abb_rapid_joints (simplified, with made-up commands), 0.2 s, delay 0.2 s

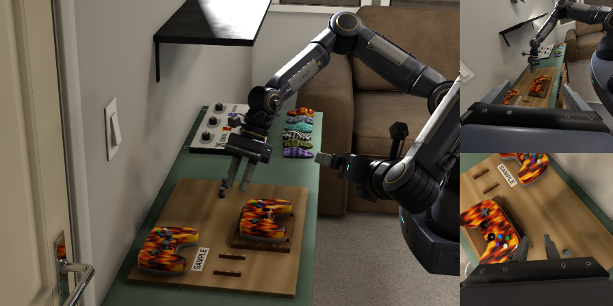R joints 14 59 39 86 128 -36 -16, 585 -15 905, 25 43 -87, 86 -51 0, 31. L joints 74 7 16 107 47 97 21, 323 346 1132, 44 -86 -26, -86 -31 -40, 110. Torso joints 539. Base. Camera 359 1631 1700, 13 -91 -39, -99 -15 1
T_ROB_R: MoveAbsJ [13.9,59.2,39.4,86.0,127.6,-36.3,-15.6], v10, fine, tool0;
T_ROB_R: g_MoveTo 31.4;
T_ROB_L: MoveAbsJ [74.3,6.8,16.0,107.1,47.3,97.0,20.8], v10, fine, tool0;
T_ROB_L: g_MoveTo 110.0;
Set_torso [539.3];
Set_base [0.0,0.0,0.0];

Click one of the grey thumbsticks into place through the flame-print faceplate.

T_ROB_R: MoveAbsJ [12.6,56.9,30.4,84.6,124.8,-30.2,0.8], v200, fine, tool0;
